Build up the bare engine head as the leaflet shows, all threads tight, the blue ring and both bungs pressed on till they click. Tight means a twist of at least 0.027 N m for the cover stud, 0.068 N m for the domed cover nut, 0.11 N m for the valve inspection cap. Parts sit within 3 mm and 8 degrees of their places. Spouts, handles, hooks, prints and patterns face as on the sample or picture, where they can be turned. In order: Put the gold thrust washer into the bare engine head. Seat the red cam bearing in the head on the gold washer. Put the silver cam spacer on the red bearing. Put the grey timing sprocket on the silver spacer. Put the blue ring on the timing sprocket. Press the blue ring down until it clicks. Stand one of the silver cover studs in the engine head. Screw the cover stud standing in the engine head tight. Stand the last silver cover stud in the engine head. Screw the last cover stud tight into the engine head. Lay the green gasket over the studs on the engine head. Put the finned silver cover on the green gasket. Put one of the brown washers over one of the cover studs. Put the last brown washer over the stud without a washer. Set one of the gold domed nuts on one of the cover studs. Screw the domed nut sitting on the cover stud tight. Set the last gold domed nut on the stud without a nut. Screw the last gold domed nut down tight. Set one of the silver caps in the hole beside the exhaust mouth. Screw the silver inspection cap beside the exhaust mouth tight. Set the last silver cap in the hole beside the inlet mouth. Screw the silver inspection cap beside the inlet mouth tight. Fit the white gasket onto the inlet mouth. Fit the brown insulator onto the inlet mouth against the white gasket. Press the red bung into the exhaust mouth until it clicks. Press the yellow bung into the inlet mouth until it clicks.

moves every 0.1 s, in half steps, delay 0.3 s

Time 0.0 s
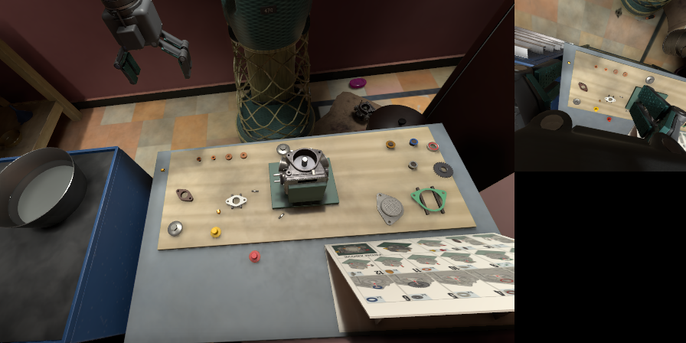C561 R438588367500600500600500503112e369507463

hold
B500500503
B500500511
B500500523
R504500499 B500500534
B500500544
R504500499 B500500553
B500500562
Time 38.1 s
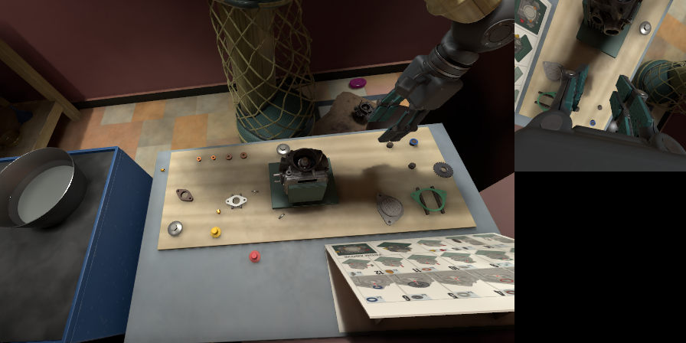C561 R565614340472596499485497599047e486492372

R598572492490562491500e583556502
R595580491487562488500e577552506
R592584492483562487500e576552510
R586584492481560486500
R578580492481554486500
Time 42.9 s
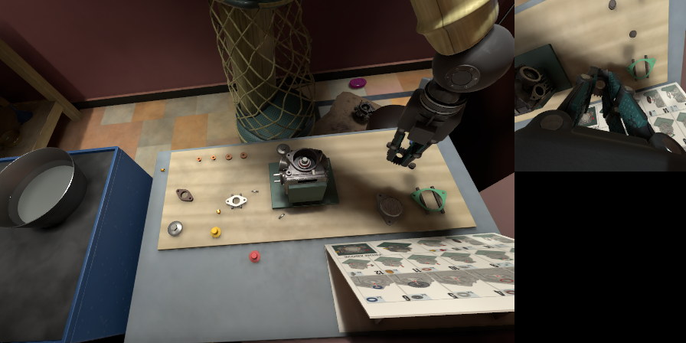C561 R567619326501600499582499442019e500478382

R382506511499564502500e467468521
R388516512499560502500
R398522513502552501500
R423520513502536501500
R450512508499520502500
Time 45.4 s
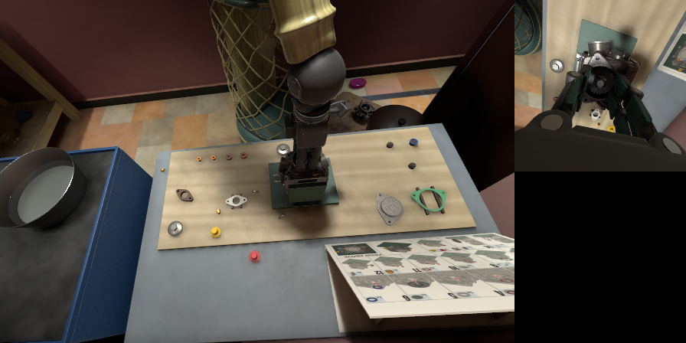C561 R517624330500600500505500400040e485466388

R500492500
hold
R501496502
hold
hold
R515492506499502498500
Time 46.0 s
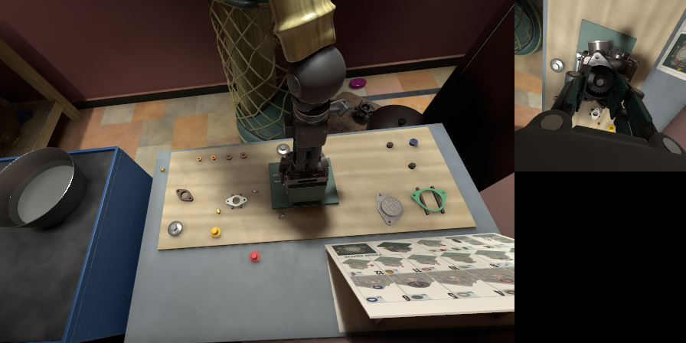C561 R517623329500600500505500400040e485465389

R533484514496506493500
R562480529493510488500e505480518
R589480539491514481500
R605490546488518476500
R611502548489518474500
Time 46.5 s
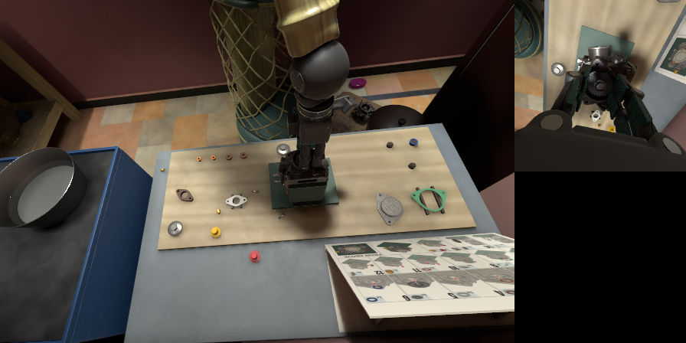C561 R520622331503600499503499400040e485464390

R613516548492518472500
R613524548492518471500
R610532545492518471500
R610538543493518469500
R609546541495518469500
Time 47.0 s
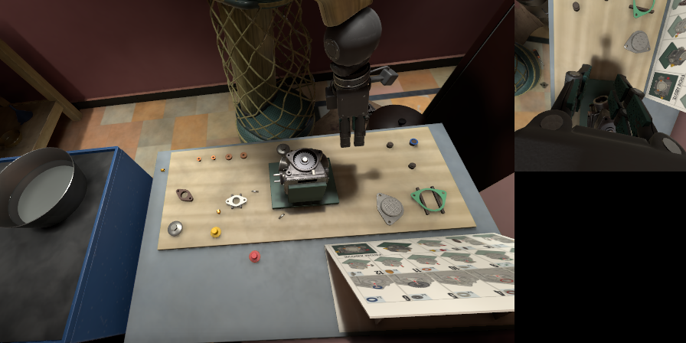C561 R548621343522597488486491401040e493461394

R608550536495516469500e530568455
R605554531495516467500e530582448
R604558529497516468500e525596443
R598562523497514468500e522606442
R589560516498512470500
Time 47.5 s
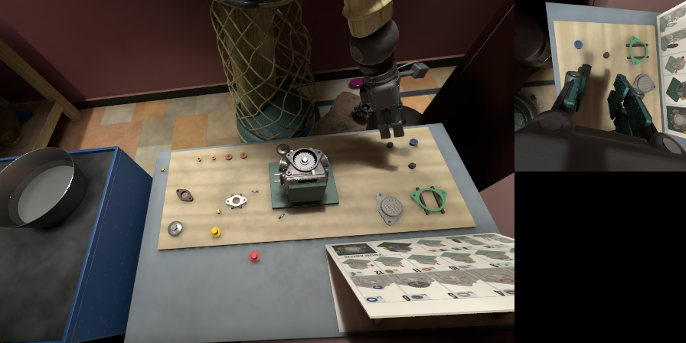C561 R577632354544587477468491406040e504473387

R567546507498508479500
R541530502498506487500
R519514499
R506504502499500496500
hold
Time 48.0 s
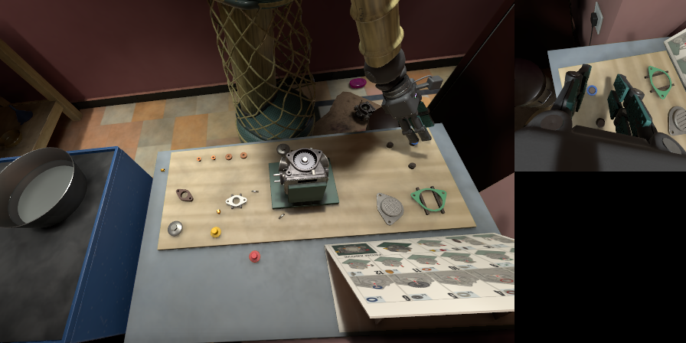C561 R602647359561573469455499411040e512497375

hold
hold
hold
R500504500
R500512500
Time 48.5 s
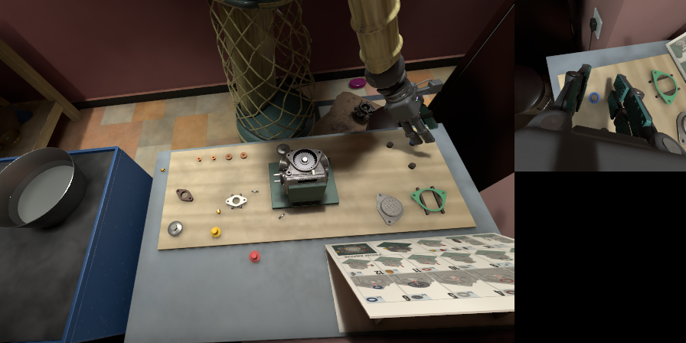C561 R604649359563571467454500411040e512502373

R502520501
R502524501
R501522502
R499516502
hold
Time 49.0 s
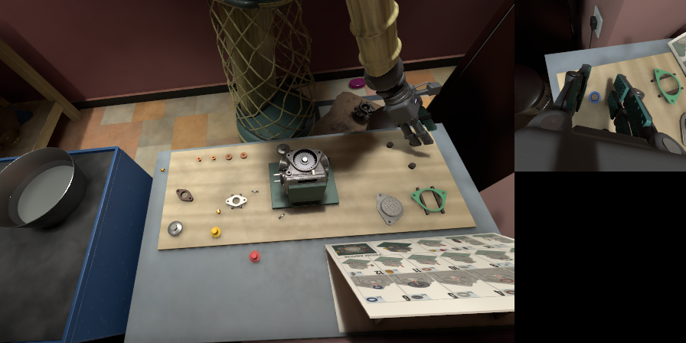C561 R604651359563571467454500411040e512504372

R500502500
hold
hold
R499500502500500500477
hold
hold
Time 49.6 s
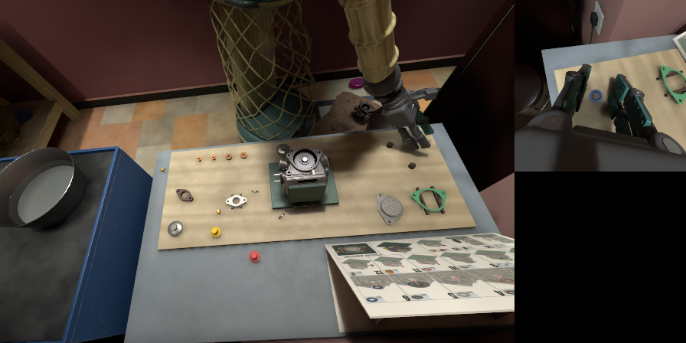C561 R605655359563571467454500411040e513508371

hold
R500498500
R500492500500500500494
R496486501500504500500
R477470499501512502500e503458518
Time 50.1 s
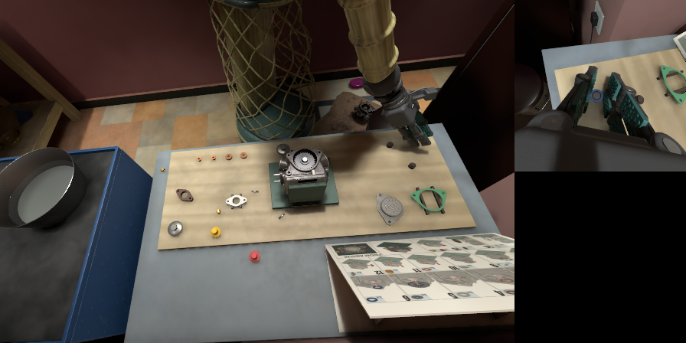C561 R604655359563571467454500411021e512508371

R457452496503520505500e498432527
R434436489505528506500e490416534
R416430479505538506500e486406542
R407430470505542506500e486406548
R405432463503544505500
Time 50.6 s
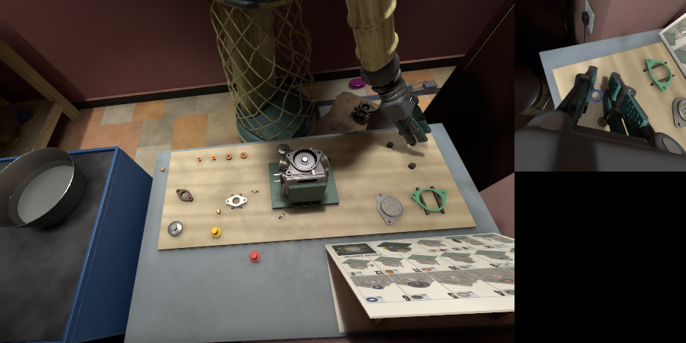C561 R598647358558572462445500417021e512500374

R404434459501544504500
R402438458499546504500e487424550
R397442459499546504500e490434549
R397448459498544501500e457452527
R394456458496544501500e442466512
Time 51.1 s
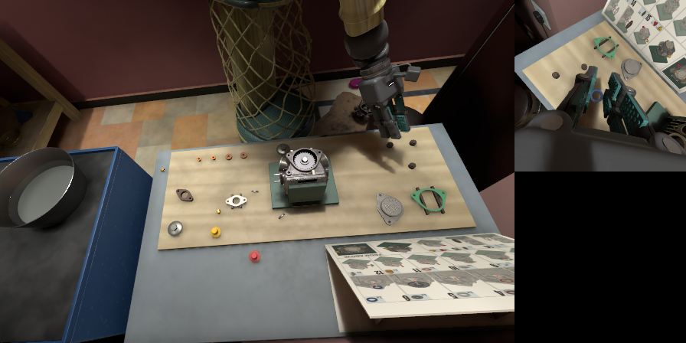C561 R572629349538575446418501443021e504476384

R388464456494544500500e454472513
R387474458492540500500e457480510
R388482462492534500500e453488503
R391494466494524500500e442500493
R400506466496514499500e434508484
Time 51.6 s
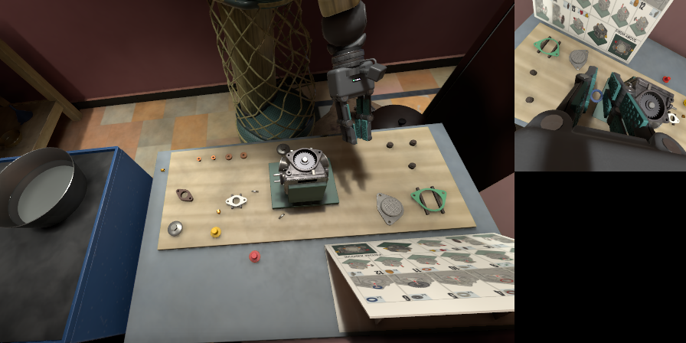C561 R543617338514573433402500480021e492464391

R424514473e444514483
R455512482e464512489
R481506492499502502500e485508494
hold
hold
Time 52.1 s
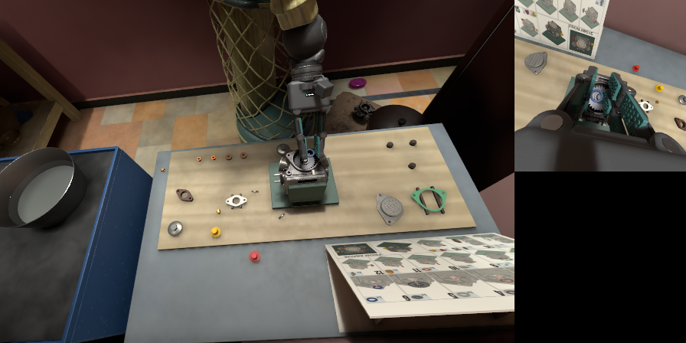C561 R518618329504571429400500495021e476465389

hold
hold
hold
R501502502
R499506502
